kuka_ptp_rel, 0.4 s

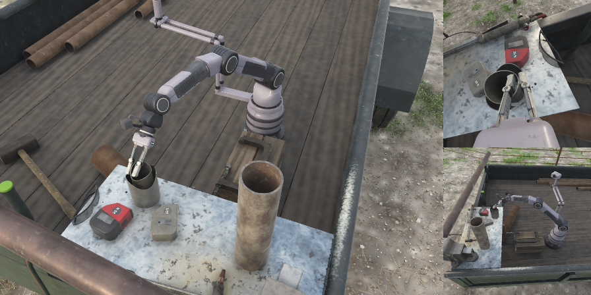R joints 19 50 48 20 35 152, 695 -202 971, 76 -6 -65, -5 -100 3, 7. Camera 1220 271 1735, -65 -26 -71, -37 93 0

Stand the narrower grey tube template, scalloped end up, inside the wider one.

PTP_REL {A1 -0.56, A2 -0.11, A3 3.27, A4 1.02, A5 -3.15, A6 -1.11}
GRIP(0.0)
